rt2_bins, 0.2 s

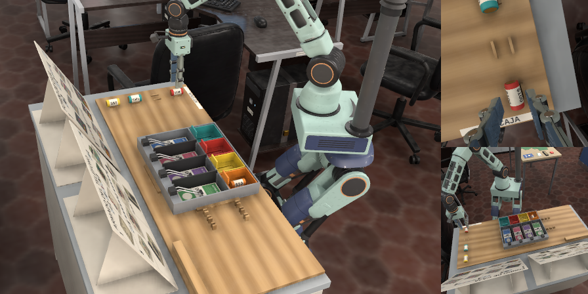R 514 -188 76, 1 0 -100, 40 -92 0, 36. Base. Camera 453 1570 1103, -6 -80 -60, -100 2 7

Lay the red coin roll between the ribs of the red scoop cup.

0 127 127 113 128 130 128 188 128 128 128
